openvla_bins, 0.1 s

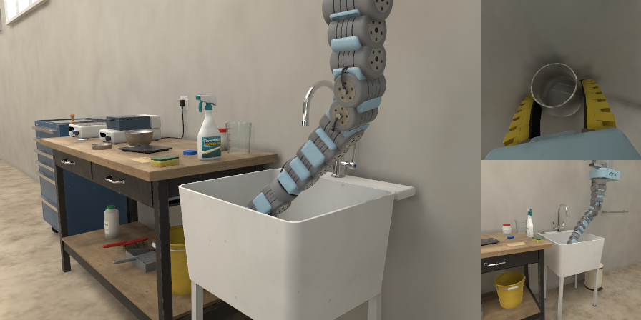R -129 355 1450, -70 64 32, 28 -16 95, 68. Base. Camera 625, -1 -99 -16

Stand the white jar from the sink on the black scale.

129 127 128 128 128 128 159 128 128 128
